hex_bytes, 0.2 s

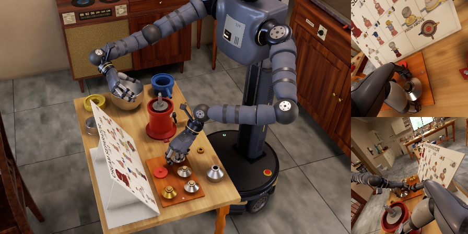R -174 1006 1330, 86 50 -8, -9 0 -100, 96, tips 15 -12 123, 23 102 126, 6 106 125, -10 40 66, -21 39 59. L 6 1196 1124, 0 100 0, 82 0 58, 70, tips 15 -4 125, 24 -89 126, 6 -89 125, -10 -40 66, -22 -39 60. Base. Camera 1228, 0 66 75, 100 0 0

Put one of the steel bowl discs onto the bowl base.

8008008008008008001488008348057FE7D78087FF7D88008008008008008008008008008008008008007C37FF78E800800874800800874800800800800800800800800800800
